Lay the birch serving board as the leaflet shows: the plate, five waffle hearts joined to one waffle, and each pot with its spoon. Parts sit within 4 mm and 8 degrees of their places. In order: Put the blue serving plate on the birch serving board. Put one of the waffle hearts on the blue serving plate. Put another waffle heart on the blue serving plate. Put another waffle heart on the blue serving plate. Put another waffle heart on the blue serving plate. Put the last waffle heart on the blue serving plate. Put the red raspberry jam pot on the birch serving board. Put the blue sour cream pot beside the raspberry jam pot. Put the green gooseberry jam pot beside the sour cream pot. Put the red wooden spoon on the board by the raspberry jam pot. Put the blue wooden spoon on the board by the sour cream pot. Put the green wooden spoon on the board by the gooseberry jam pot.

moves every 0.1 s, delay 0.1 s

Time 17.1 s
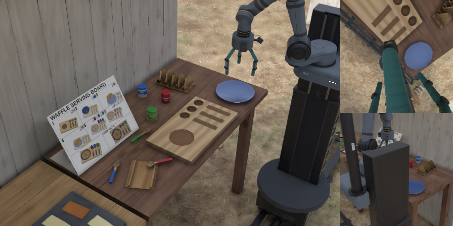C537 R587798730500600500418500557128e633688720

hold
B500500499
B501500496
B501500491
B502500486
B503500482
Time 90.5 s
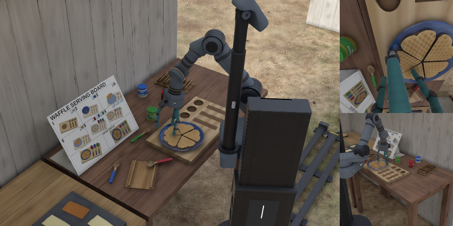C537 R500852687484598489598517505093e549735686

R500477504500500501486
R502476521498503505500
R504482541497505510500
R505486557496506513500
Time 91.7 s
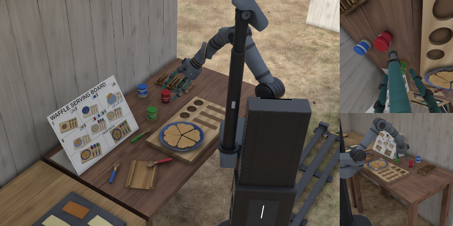C537 R505838748437577499577563491080e583743717

R503503532506503508500
R500502517
R499501505501501502500
hold
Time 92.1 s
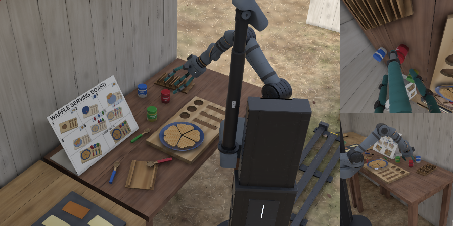C537 R506839760430571506571571494080e586748720

hold
hold
hold
hold
R499500499
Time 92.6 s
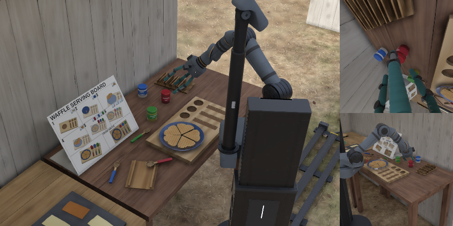C537 R506839759429570506570571494080e586748720

hold
hold
hold
hold
R493509500
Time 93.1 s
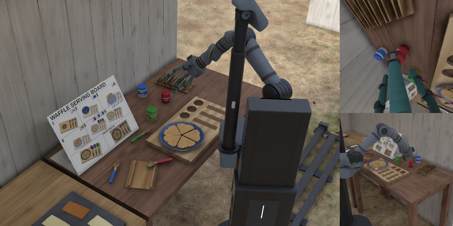C537 R506839759429570506570571494080e586748720

R486518501500499499500
R480522501
R480521502
R484517501
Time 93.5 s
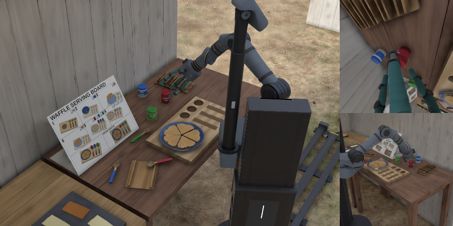C537 R498847759430571505571570494080e579755723

R488512501
R493507501
hold
hold
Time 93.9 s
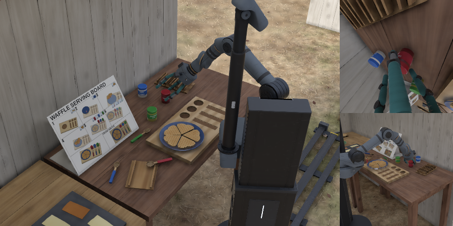C537 R495851760430571506571570494080e576758724

R500499500500500500476
hold
hold
hold
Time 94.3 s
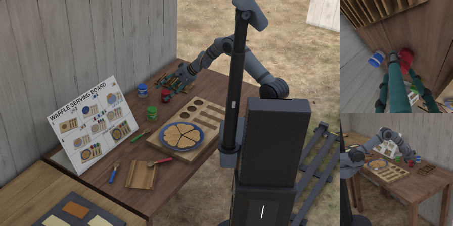C537 R495851760430571505571570494067e576758724

hold
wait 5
R501500501
hold
hold
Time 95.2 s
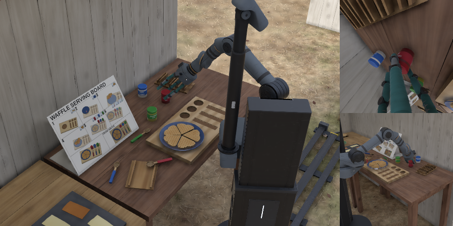C537 R495851760430571505571570494058e576758724

hold
R500489500
R502477497
R509470485500498500500
R517470472500495500500
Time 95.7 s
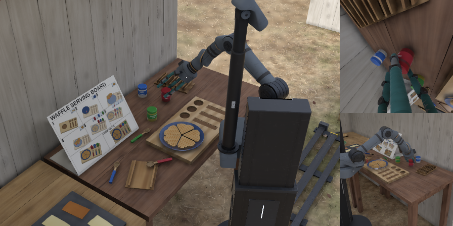C537 R496845759430571506571570494058e579752721

R523474463500493501500
R527480457500491501500
R529487453500490500500
R530493452499490500500
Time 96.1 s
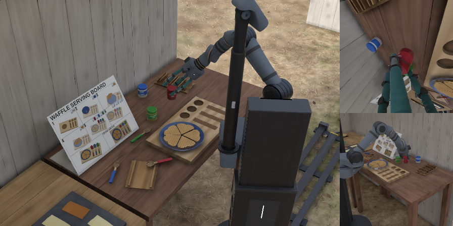C537 R506834743429570499570571502058e590741711

R528500454499491500500
R526506458499492500500
R520511468499493500500
R513512478499495500500
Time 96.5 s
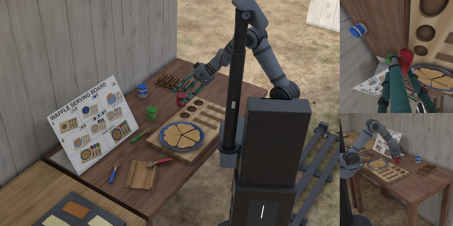C537 R518835724430570491570571510058e598739704

R506508489
R502503496
hold
hold
